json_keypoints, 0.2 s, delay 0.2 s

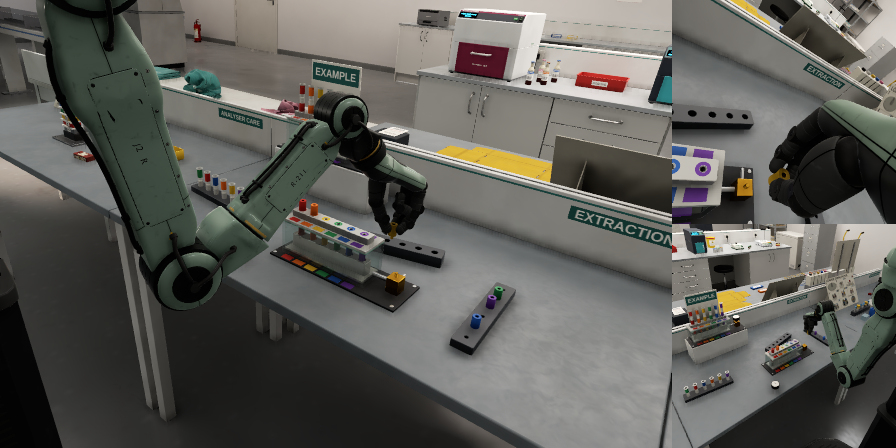R 553 -65 173, 3 -2 -100, 95 -31 4, 5, tips 19 46 148, 31 70 150, 8 69 149, -13 51 68. Base. Camera -93 -591 587, 61 65 -45, 75 -66 5
{"arm": {"points": [549.6, -62.4, 292.7, 541.6, -61.3, 172.3, 565.0, -69.0, 173.2], "thumb": [19.5, 45.6, 147.7], "index": [30.9, 69.8, 149.7], "middle": [7.9, 69.1, 149.2], "ring": [-13.3, 50.6, 67.5]}, "base": [0.0, 0.0, 0.000]}

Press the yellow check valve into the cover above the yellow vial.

{"arm": {"points": [543.9, 38.3, 311.0, 538.4, 38.4, 190.7, 558.3, 36.9, 191.4], "thumb": [21.5, 64.5, 140.7], "index": [28.7, 59.0, 145.7], "middle": [7.4, 59.1, 144.4], "ring": [-13.3, 50.7, 67.5]}}
